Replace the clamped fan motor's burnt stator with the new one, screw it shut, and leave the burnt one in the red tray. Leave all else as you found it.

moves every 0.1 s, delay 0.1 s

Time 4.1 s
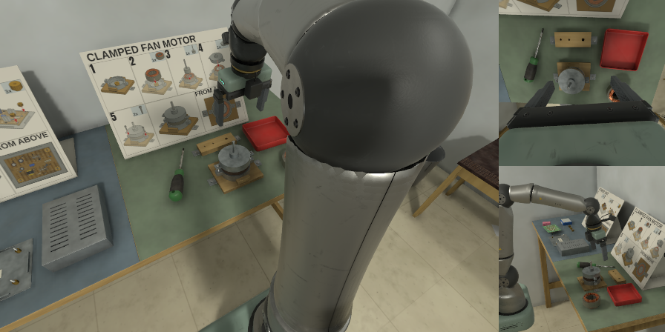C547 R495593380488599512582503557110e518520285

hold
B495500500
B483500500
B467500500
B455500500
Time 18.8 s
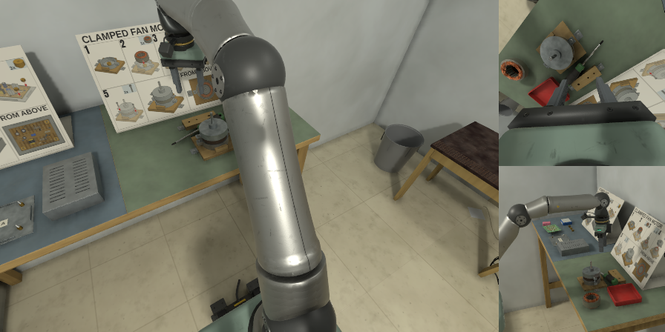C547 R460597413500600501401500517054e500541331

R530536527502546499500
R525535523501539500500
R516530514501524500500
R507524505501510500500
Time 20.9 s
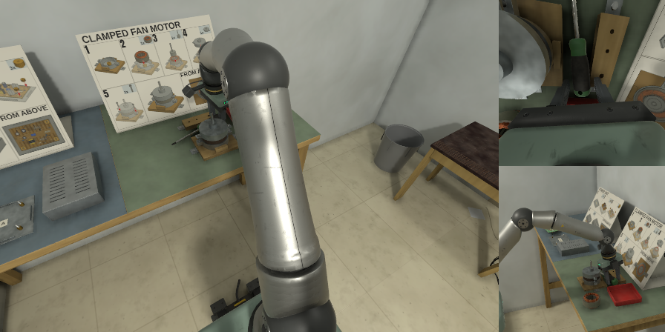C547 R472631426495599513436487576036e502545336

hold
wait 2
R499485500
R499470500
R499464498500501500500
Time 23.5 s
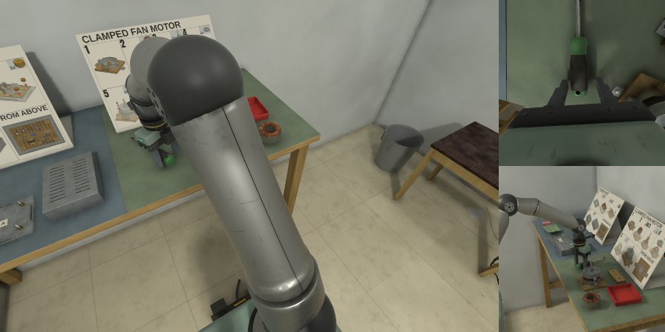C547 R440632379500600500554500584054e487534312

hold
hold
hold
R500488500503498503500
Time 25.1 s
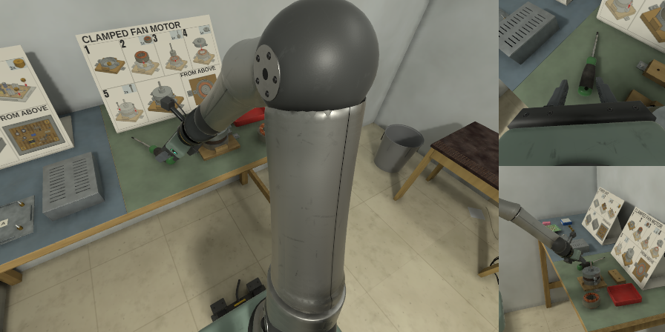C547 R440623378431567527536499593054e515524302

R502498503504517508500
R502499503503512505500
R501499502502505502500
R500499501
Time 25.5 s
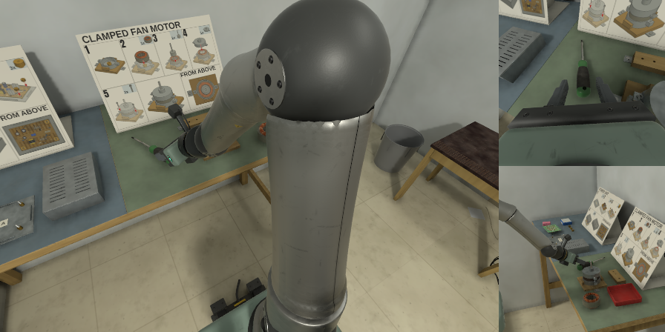C547 R441622379433558546556500583054e514523299

hold
hold
R495511504499501501500
R491521507
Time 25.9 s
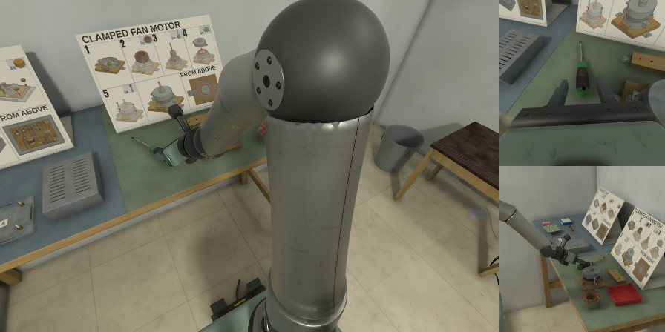C547 R441622379433557547557499582054e514523298

R492523507
R495519503
R497511502
hold
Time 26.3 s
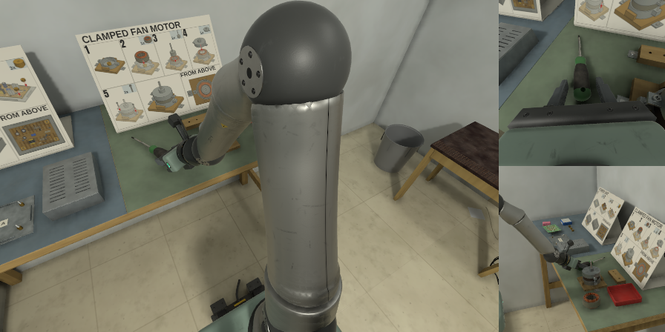C547 R438631381433557547558501582054e510526308

hold
R501500500500500500460
R501500500500500500460
R500500500500500500460
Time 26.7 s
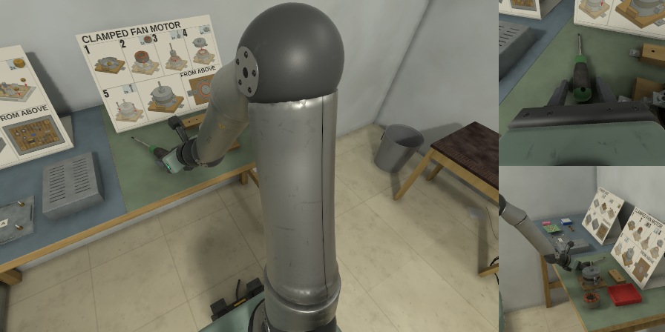C547 R438632381433557547558500582052e510527309

R500500500500500500490
R500500500500500500490
R500500500500500500490
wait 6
R503496503498496497505
R507491507497492495500
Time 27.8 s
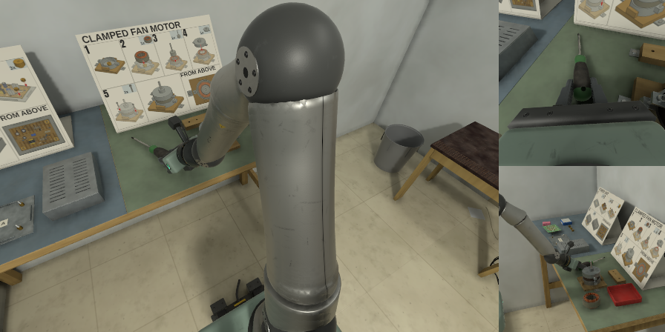C547 R438632381433558546557501582032e510527309

R509487510498491495500
R509487510498491494500
R509487510498490493500
R508485509498490491500e494498494
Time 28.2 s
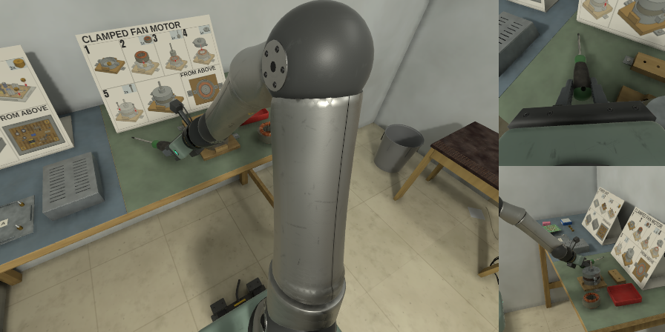C547 R442626386433566535545499589033e516526309

R507482508497491488500e486497490
R506479507498491487500e485498490
R507479508498491486500e486499494
R503473509498488481500e483501499
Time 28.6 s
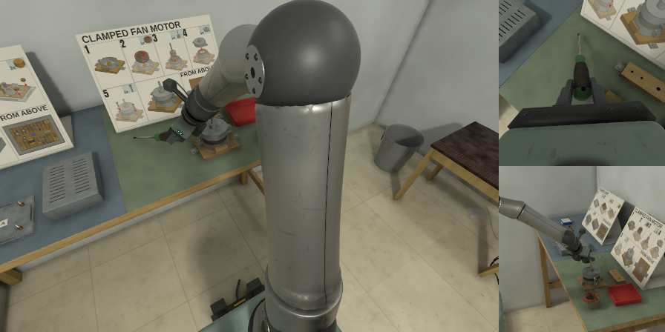C547 R445618389442578523531495595033e512525306

R501467511499484475500e480505505
R498466511499483473500
R494468511499483473500
R488472509499484472500
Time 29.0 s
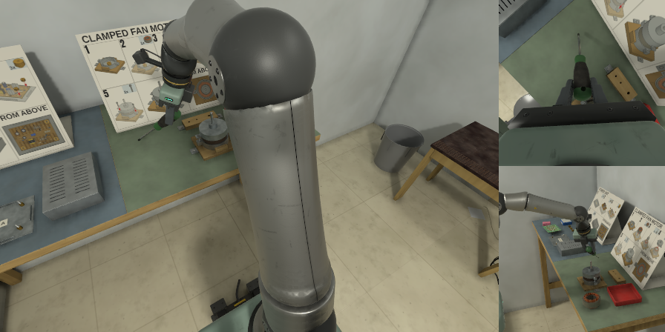C547 R445603394471595510505491599033e503527308

R483476506499484472500
R479481502500484473500
R477485498501485473500
R474490492502486472500
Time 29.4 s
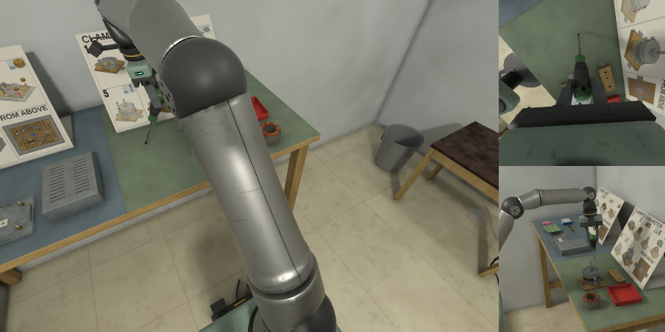C547 R438593396511599508478495597033e487537318

R474495488504487473500
R479499487505489479500
R486501488505492485500
R493506493503496492500
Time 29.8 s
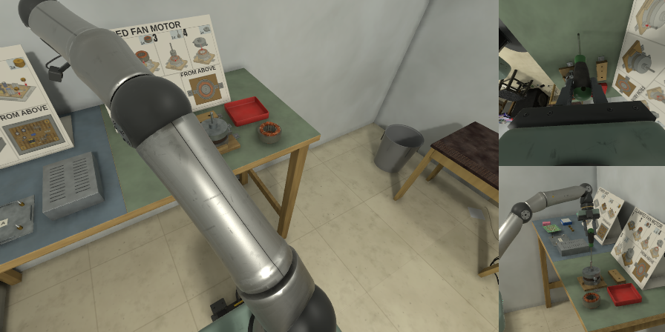C547 R428591391543588519460499592033e469549319

R497511497500498498500
R500508500497500505500
R499507499495500511500
R498508500492500517500
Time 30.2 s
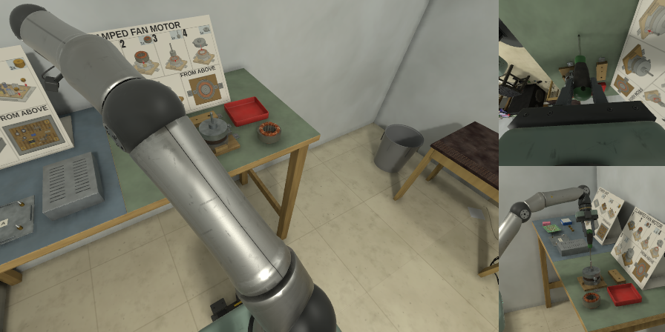C547 R427593390543588520458500591033e467549317

R497509500489499522500
R497510500489499524505
R496510500489500523500
R496510500491500520500
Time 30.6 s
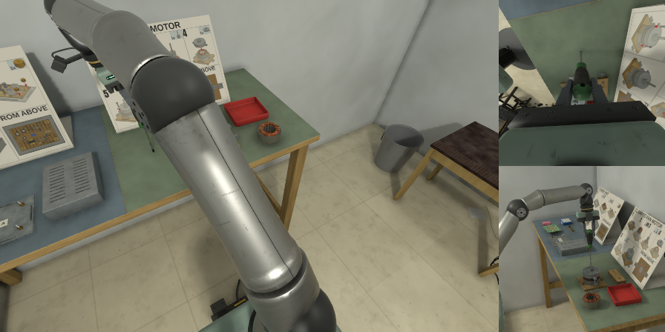C547 R426593390515599507458500591033e477543319

R497510500493500515500
hold
R498508501499500501500
hold
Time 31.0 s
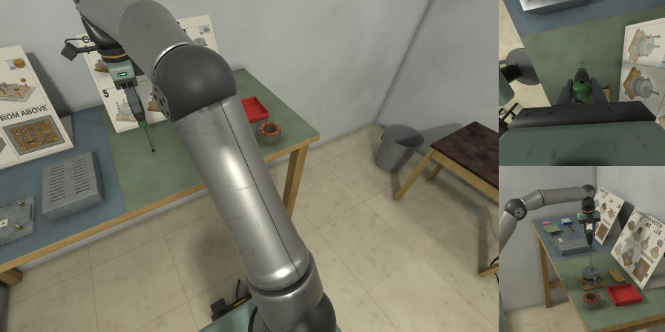C547 R426593390499600500458500591033e484540320

R499508501500500500505
hold
hold
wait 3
R501495502500501500492
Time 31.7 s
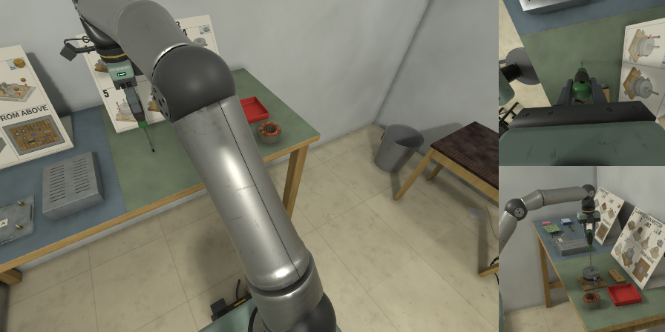C547 R426593390500600500458500591032e484540321

R506482504500505500500
R521475509500516500500
R536479516500527500500
R544482520500533500500
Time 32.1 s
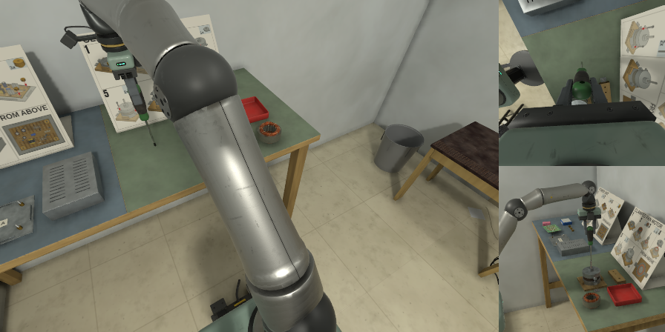C547 R430587392500600500469500595032e485540321

R545483521500534500500
R545485521500535500500
R546486521500535500500
R546486519500535500500
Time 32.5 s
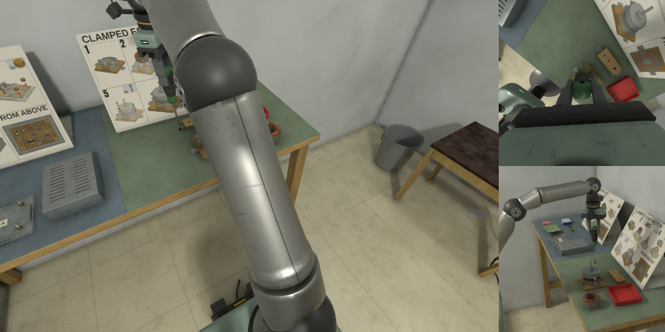C547 R450580401500600500521500598032e491538322

R547487518500536499500
R548490509500536499500
R548495501500535500500
R539497496500528500500
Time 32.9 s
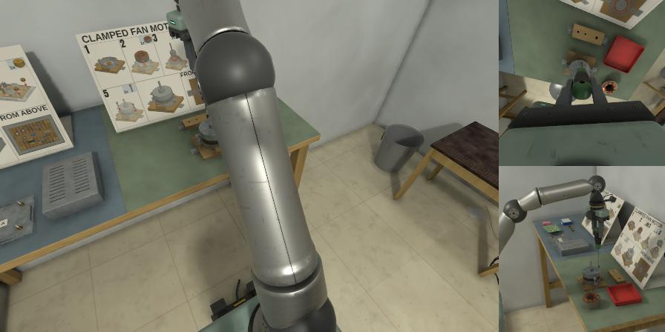C547 R471575408500600500570500572032e497537324

R525500495500519499500
R512501496500510499500
hold
hold
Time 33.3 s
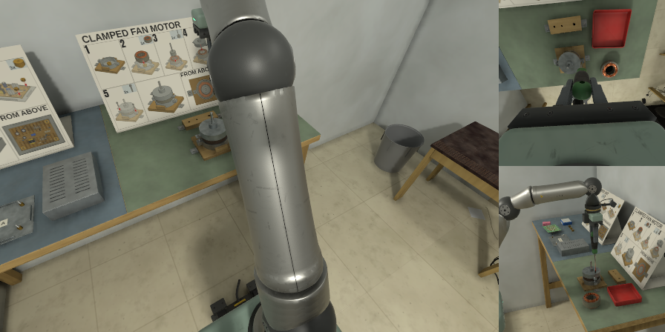C547 R483574406500600500589500546032e501533319

hold
hold
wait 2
R501503499
R503507498
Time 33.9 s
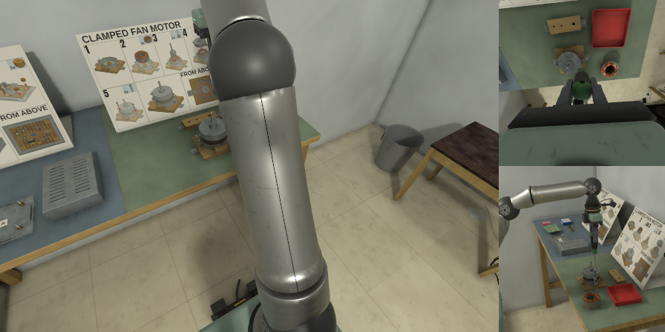C547 R483574406500600500589500546032e501533319

R502510498
R500511499
R500510500
R500508500500496500500
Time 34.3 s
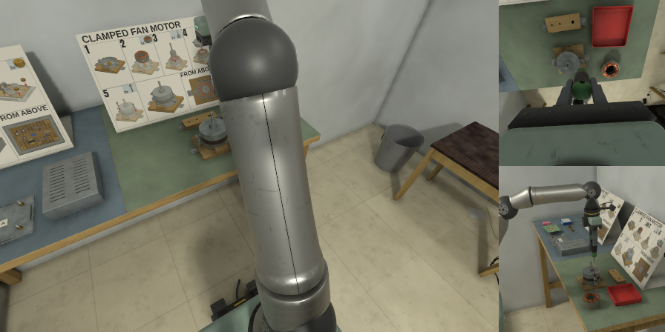C547 R484578405500600500589500546032e502532318

R500504500500476500500
R500504500500455500500
R500503500500446500500
R500503500500443500500
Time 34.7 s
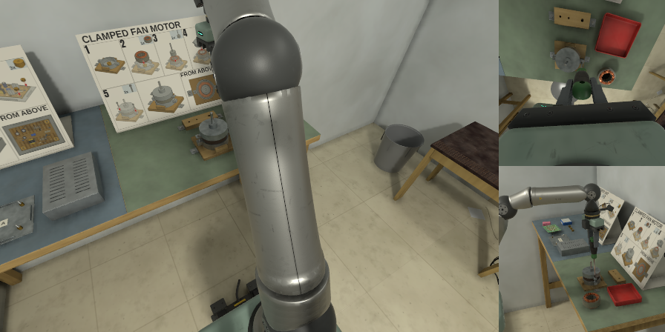C547 R484580405500600500567500574032e503532318

R500503500500442500500
R499503500500443500500e510499503
R499503500500443500500
R500503500500443500500
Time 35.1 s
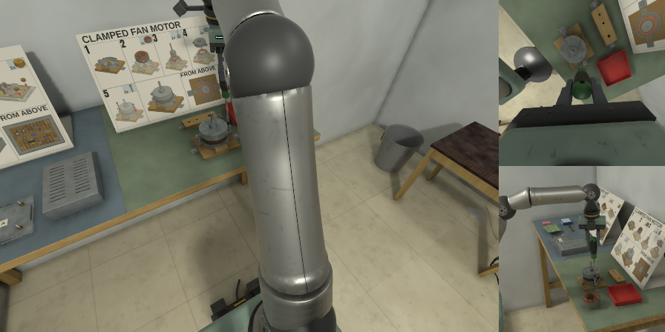C547 R484580405500600501487499599032e506531318

R500503500500443500500
R500503500499443500500
R500503500499444500500
R500503500500444500500
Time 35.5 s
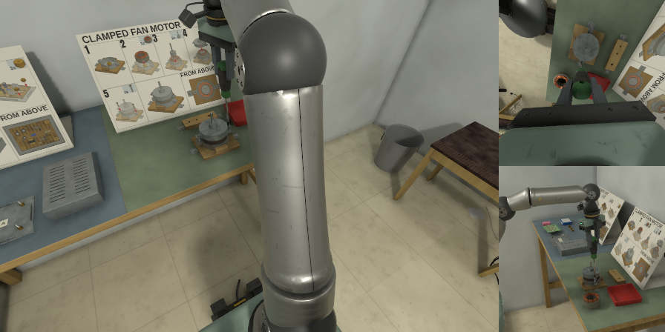C547 R484580405500600500416499554032e509531319

R500503499500443500500
R500503500500443499500
R500503500500443499500
R500503500499443500500
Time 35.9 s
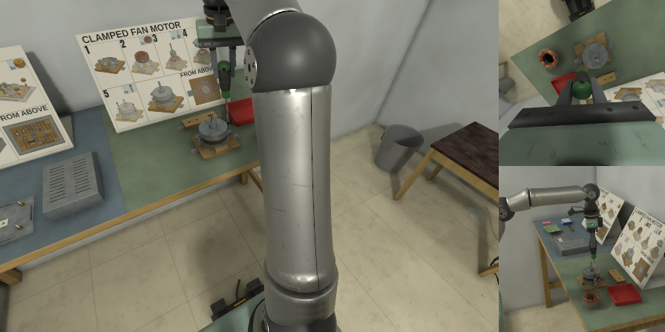C547 R484580405500600501404500471032e512531319

R501503500499444500500
R500503500500444500500
R500503500500443500500
R500503500500443499500
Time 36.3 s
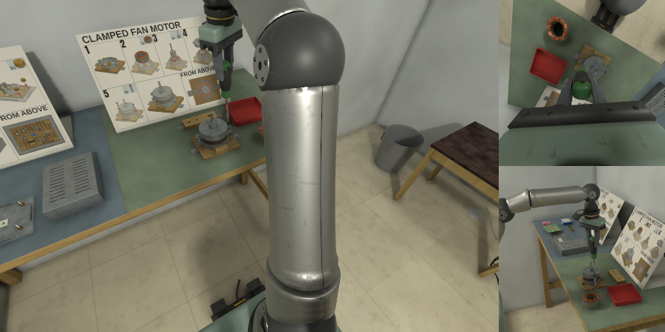C547 R484580405500600501459500409032e515532320

R500503500500443499500e510503505
R501503501499443500500
R501503501499443500500
R500503500500444500500
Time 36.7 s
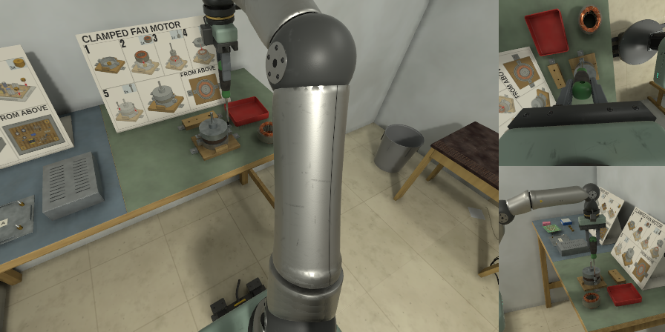C547 R484579405500600500544501410032e518532322

R500503500500444500500
R501503501499447500500
R500503501500467500500
R500503500500489500500
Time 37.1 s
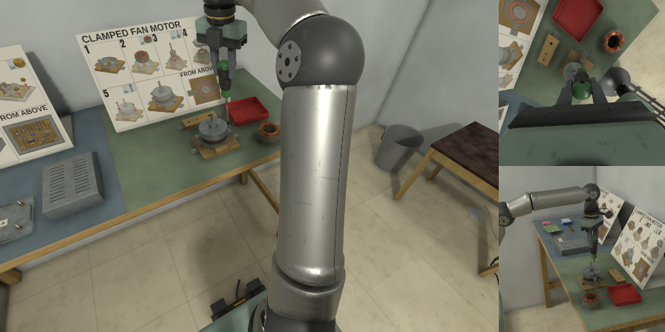C547 R484579405500600500596500472032e521533324

hold
hold
R500499501
R500496501499504500500
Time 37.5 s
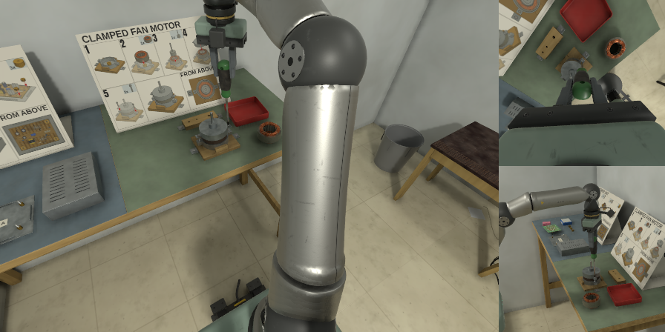C547 R484579405500600500598500482032e522533324

R500495501500524500500
R500498500500545500500
R500499499500554500500
R500499499500556500500
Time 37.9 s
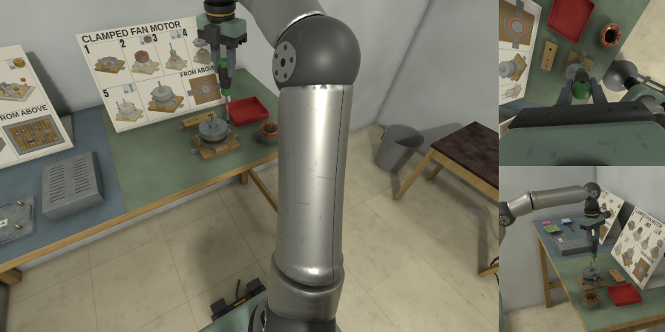C547 R484578405500600500579500439032e520533323

R500500500500557500500
R500500500499556500500
R499500499499556500500
R499499500500557500500
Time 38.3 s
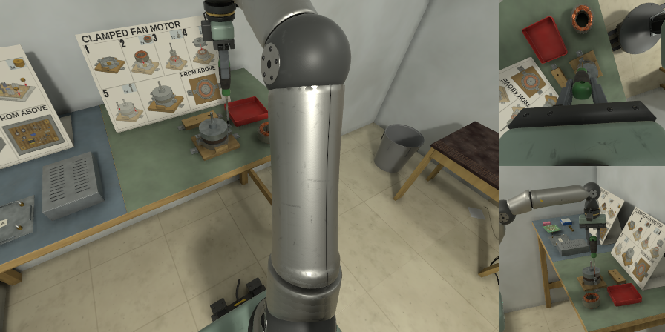C547 R484578405500600500505500400032e517532322

R500499500500557500500
R500500500500556500500
R499500500500556500500
R500500500499556500500
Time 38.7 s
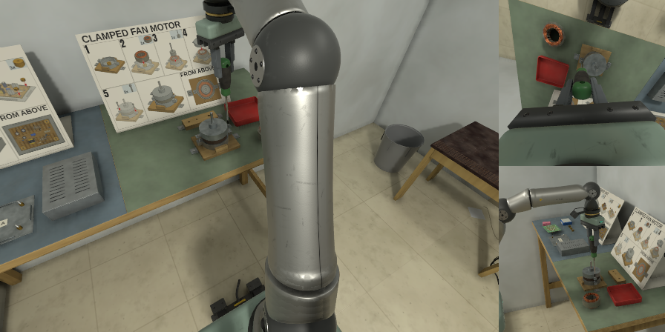C547 R484578405500600500427500432032e513532320

R500500500499557500500
R500500500500557500500
R499500500500556500500
R500500500500556500500e497499499
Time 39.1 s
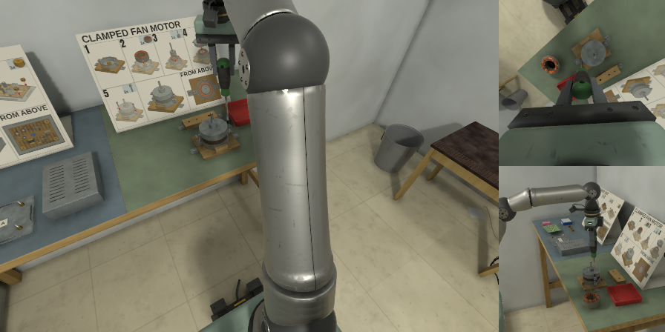C547 R484578405500600500401500513032e510532320

R500500501500557500500
R501499501500557500500
R500500500500556500500
R500500500500556500500
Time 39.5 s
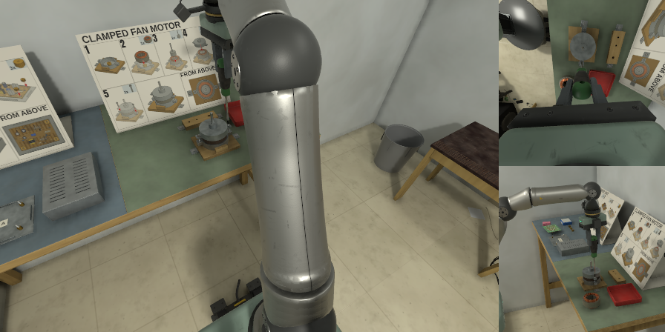C547 R484578405500600500446500584032e508532319

R500500500500557500500
R500500500500553501500
R500500500500533500500
hold
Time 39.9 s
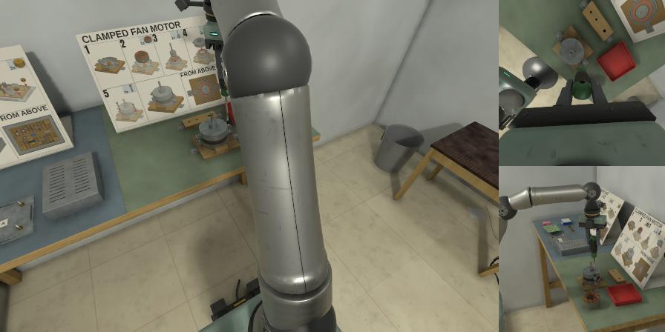C547 R484578405500600500523500597032e505532318

R500500501500501500500
hold
R500500500
R500504499
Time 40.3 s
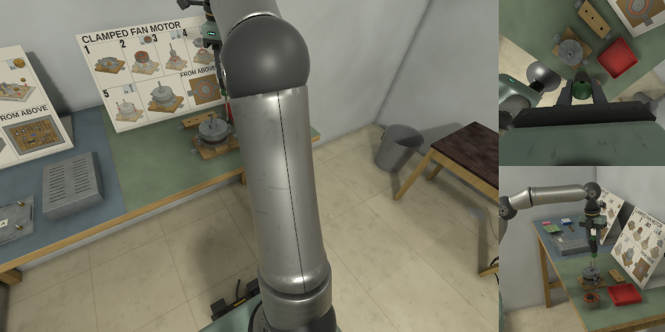C547 R484578406500600500526500596032e505532318

R500506499500496500500
R500504500500476500500
R500503500500455500500
R500503500500445500500
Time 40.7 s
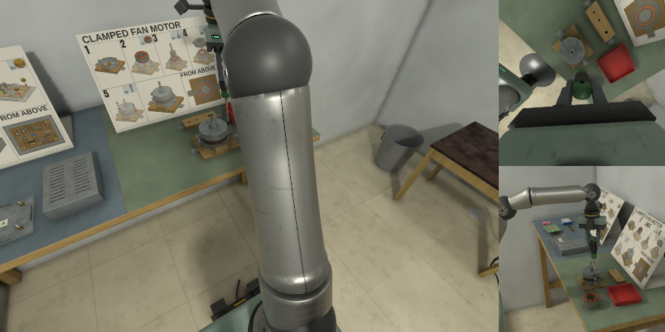C547 R484580405500600500501500600032e505532318

R500503500500443500500
R500503500500443500500
R500502500500443500500
R500502500500443500500
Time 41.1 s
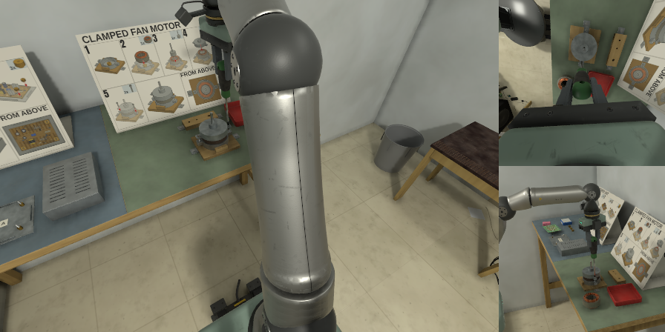C547 R484580405500600500425500566032e508531319

R500502500500443500500
R500502500500442500500
R500502500500443500500
R500502500500443500500e510501504
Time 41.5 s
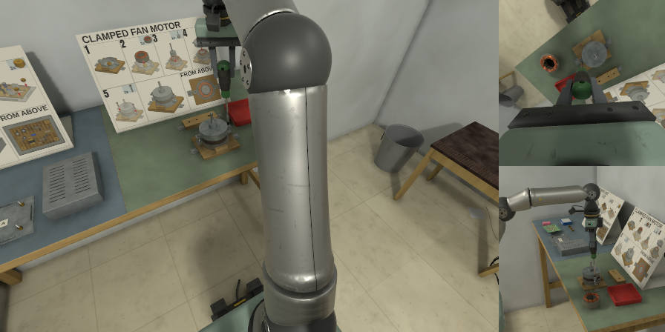C547 R484580405500600500401500485032e510531319

R500502500500443500500
R501502501500443500500
R500502500500442500500
R500502501500442500500
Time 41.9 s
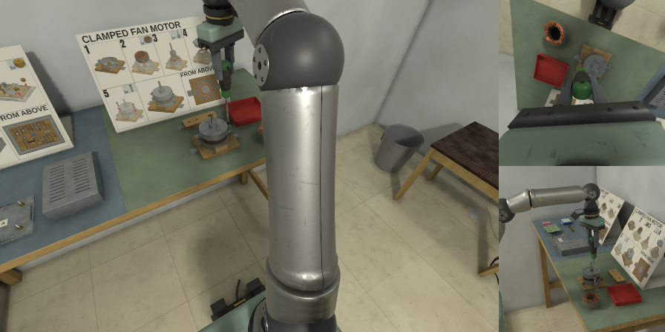C547 R484579405500600501448501415032e514532320

R500502501500443500500
R500502501500443500500
R500502500500443500500
R500502500500442500500
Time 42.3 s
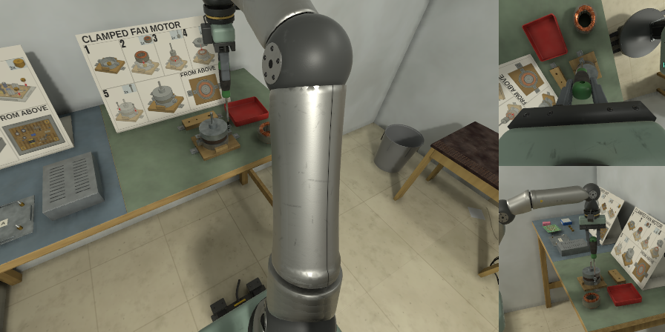C547 R484579405500600500532500405032e517532322

R501502501500443500500
R501502501500443500500
R500502501500446500500
R500498500500467500500
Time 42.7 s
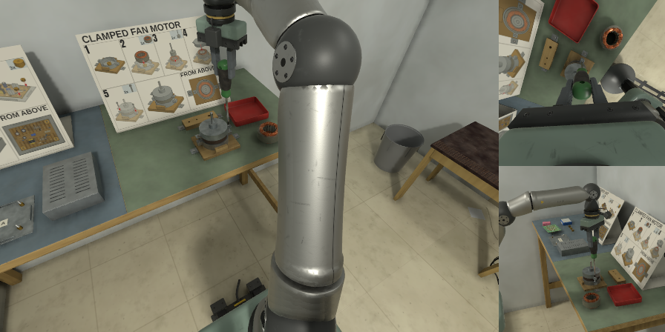C547 R484579405500600500593500463032e520533323

R500495500500492500500
R500495500500522500500
R500497500500545500500
R500499500500555500500
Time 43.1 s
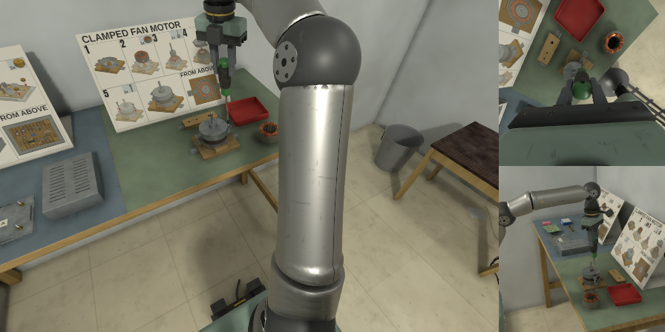C547 R484578405500600500590500457032e520533323

R500500499500556500500
R500500499499556500500e496499498
R500499500500556500500
R500500500500557500500
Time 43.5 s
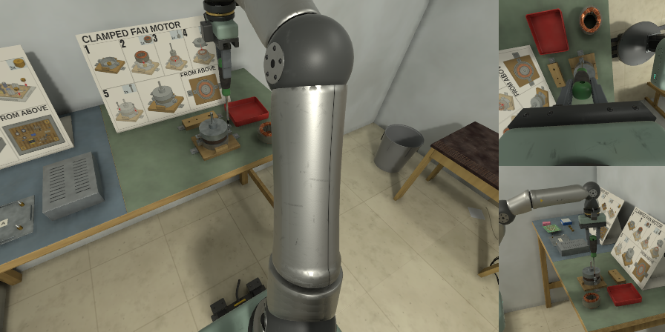C547 R484578405500600500526500403032e517533322

R499500499500557500500
R500500500500556500500
R500500500500556500500
R500500500499557500500
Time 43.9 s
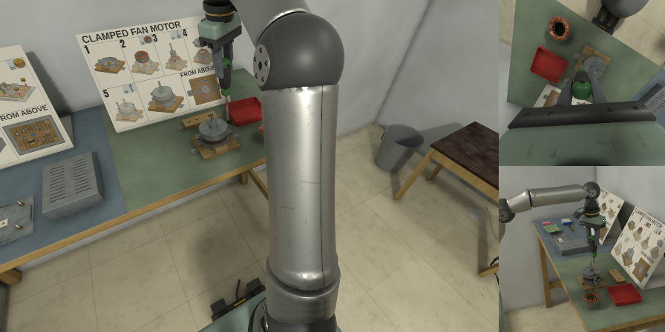C547 R484578405500600500443501418032e514532321

R499500500499557501500
R499500500500556500500
R500499500500556500500
R500499500500557500500
